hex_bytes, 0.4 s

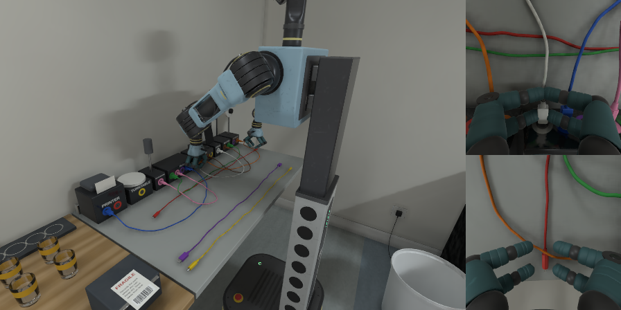R 144 546 1363, -4 100 -6, -82 0 57, 24, tips 19 -20 110, 19 20 109, -19 20 109, -19 -20 109. L -165 545 1067, 1 100 -4, -50 -3 -86, 0, tips 19 5 107, 19 -5 106, -19 -12 109, -19 11 108. Base. Camera 566, 1 40 92, 100 -2 0

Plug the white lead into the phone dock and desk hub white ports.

800800800800800800C958008008008008008008008008008008008007CB80A8127F57AF81BFFF8007CD7CC8008427A58008437AB8007C57AB800800800
